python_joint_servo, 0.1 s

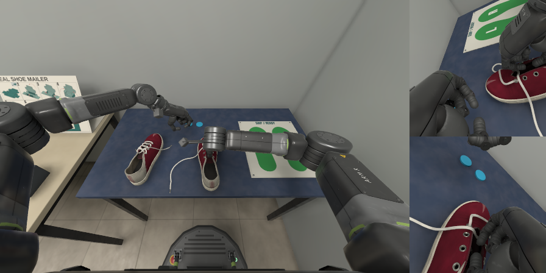R joints 73 22 -88 107 37 -88 81, 461 -21 79, -6 -5 -100, 100 4 -6, 4, tips 18 33 106, 18 61 108, 6 43 74, -10 40 66, -21 39 60. L joints 94 39 -100 86 110 -47 -22, 536 102 152, -8 -4 -100, -47 88 0, 6, tips 17 -32 106, 18 -62 108, 6 -43 74, -10 -40 66, -22 -39 59. Torso joints 275. Base. Head 0 46. Camera 100 1 602, 66 0 -76, 0 -100 0
right.servo_j([1.271, 0.391, -1.529, 1.866, 0.645, -1.534, 1.421])
right.gripper.move(0.004)
right.move_thumb(0.018, 0.033, 0.106)
right.move_index(0.018, 0.061, 0.108)
right.move_middle(0.006, 0.043, 0.074)
right.move_ring(-0.010, 0.040, 0.066)
right.move_little(-0.021, 0.039, 0.060)
left.servo_j([1.645, 0.675, -1.751, 1.493, 1.918, -0.815, -0.386])
left.gripper.move(0.006)
left.move_thumb(0.017, -0.032, 0.106)
left.move_index(0.018, -0.062, 0.108)
left.move_middle(0.006, -0.043, 0.074)
left.move_ring(-0.010, -0.040, 0.066)
left.move_little(-0.022, -0.039, 0.059)
torso.move(0.275)
base.move(0.000, 0.000, 0.000)
head.move(-0.001, 0.800)

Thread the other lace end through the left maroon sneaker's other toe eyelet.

right.servo_j([1.255, 0.382, -1.539, 1.857, 0.618, -1.543, 1.446])
right.move_little(-0.021, 0.039, 0.059)
left.servo_j([1.644, 0.675, -1.752, 1.492, 1.918, -0.814, -0.387])
left.move_thumb(0.017, -0.032, 0.107)
left.move_middle(0.006, -0.043, 0.075)
left.move_ring(-0.010, -0.040, 0.065)
left.move_little(-0.021, -0.039, 0.059)
